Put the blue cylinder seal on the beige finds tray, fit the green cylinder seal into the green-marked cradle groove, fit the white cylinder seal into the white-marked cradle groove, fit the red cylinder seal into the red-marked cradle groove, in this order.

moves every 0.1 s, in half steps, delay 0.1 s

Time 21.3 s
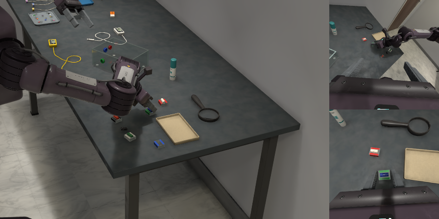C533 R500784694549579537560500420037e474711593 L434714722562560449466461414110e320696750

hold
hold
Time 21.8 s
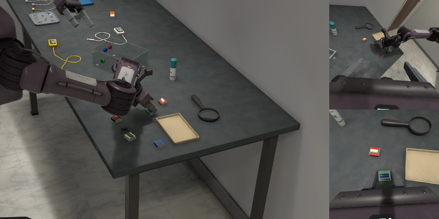C533 R500785694549579536560500420037e474711593 L434714722562560449466461414110e320696750

hold
hold
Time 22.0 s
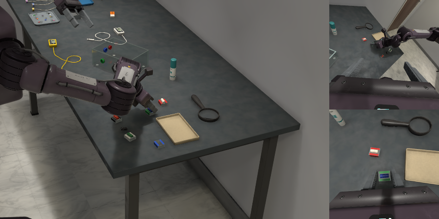C533 R500785694549579536560500420032e474711593 L434714722562560449466461414110e320696750

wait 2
R499498497500500500495
hold
R499498497
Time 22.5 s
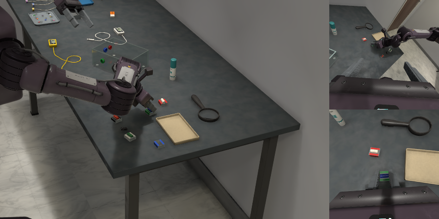C533 R500785694549579536560500420023e474711593 L434714722562560449466461414110e320696750

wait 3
R498498495
hold
hold
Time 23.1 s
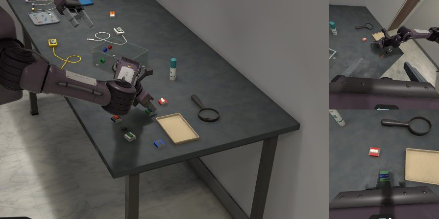C533 R500784694549579536560500420023e474711593 L434714722562560449466461414110e320696750

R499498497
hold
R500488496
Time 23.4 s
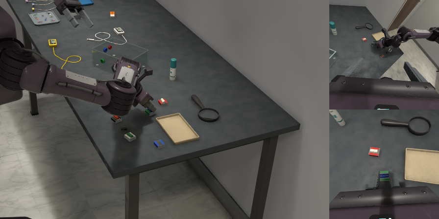C533 R500784694549579536560500420023e474711593 L434714722562560449466461414110e320696750

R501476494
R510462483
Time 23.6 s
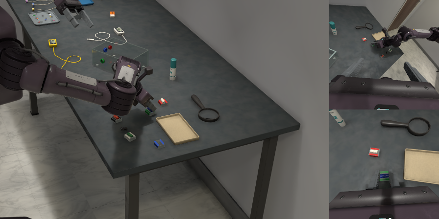C533 R500783694549579536560500420023e474711593 L434714722562560449466461414110e320696750

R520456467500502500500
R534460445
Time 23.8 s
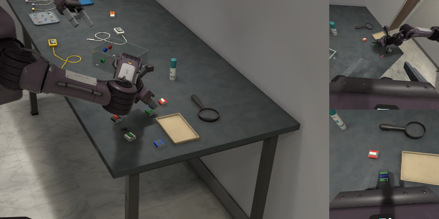C533 R502779691549579536560500420023e475709591 L434714722562560449466461414110e320696750

R546472429
R553486419501502503500
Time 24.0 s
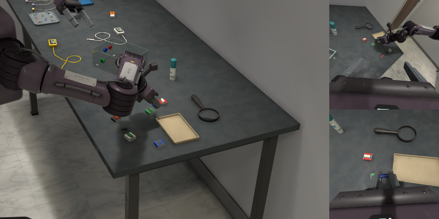C533 R506775685549579536559499419024e476707586 L434714722562560449466461414110e319696750

R555496420
R553506425500502500500
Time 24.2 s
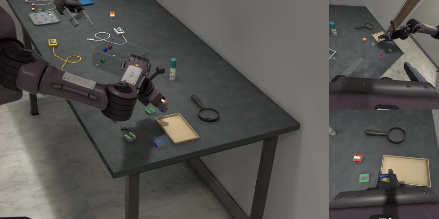C533 R512774676549580536559500419023e476705578 L434714722562560449466461414110e319696750

R551516433
R538524456
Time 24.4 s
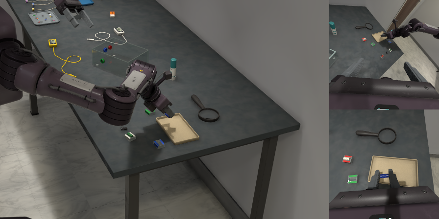C533 R518775668549580535558500419023e475704570 L434714722562560449466461414110e320696749

R523526480
R510518493
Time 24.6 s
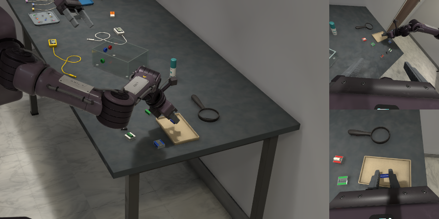C533 R522778664549580535558500419023e474704567 L434714722562560449466461414110e320696750

hold
hold
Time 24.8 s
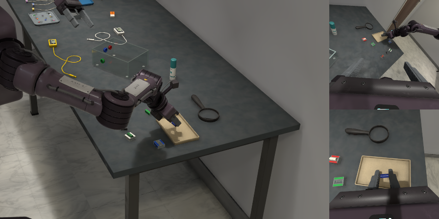C533 R523780664549580535558500419023e474705566 L434714722562560449466461414110e320696750

hold
hold
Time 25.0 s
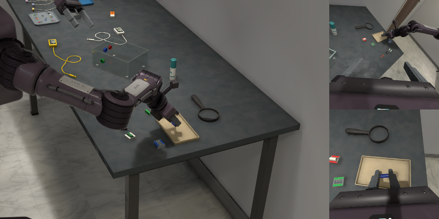C533 R523779664549580535558500419023e474705566 L434714722562560449466461414110e320696750

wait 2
R497498501
hold
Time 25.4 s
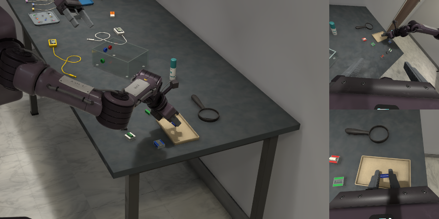C533 R523779664549580535558500419023e474705566 L434714722562560449466461414110e320696750

hold
R498510499
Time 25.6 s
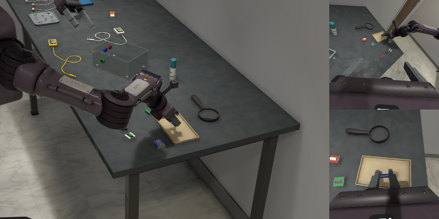C533 R523779664549580535558500419023e474705567 L434714722562560449466461414110e320696750

R500520500
R498522499
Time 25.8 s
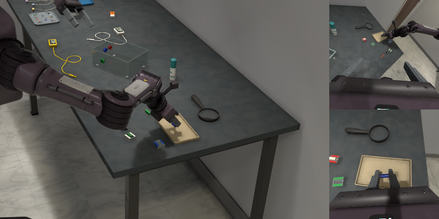C533 R523781664549580535558500419023e474705567 L434714722562560449466461414110e320696750

R498520499500502500500
R499516497
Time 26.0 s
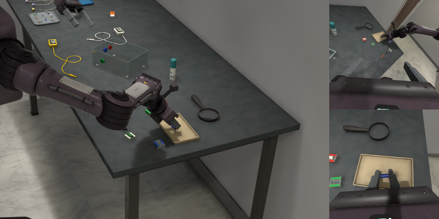C533 R523784665549580535558500418023e474706567 L434714722562560449466461414110e320696750

R499508497
R498502499
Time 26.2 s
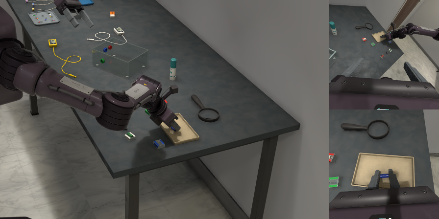C533 R523785664549580534557500418023e474707568 L434714722562560449466461414110e320696750

hold
hold
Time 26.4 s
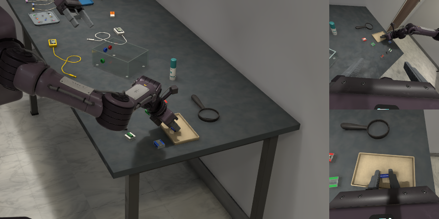C533 R523786665549580535557500418023e473707568 L434714722562560449466461414110e320696750

R501498498
R501498498500500500510
R498498499500500500508
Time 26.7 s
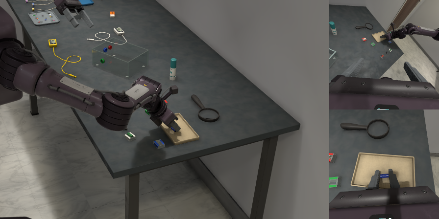C533 R523786665549580535557500418023e473707568 L434714722562560449466461414110e320696750

hold
hold
hold
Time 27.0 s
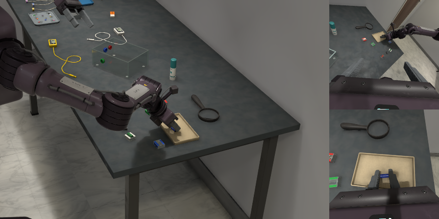C533 R523786665549580534557500418023e474707568 L434714722562560449466461414110e320696750

hold
hold
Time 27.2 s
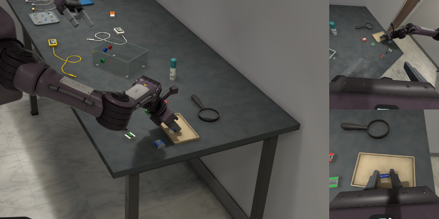C533 R523786665549580534557500418031e474707568 L434714722562560449466461414110e320696750

hold
R499486497
R495472496500500500506
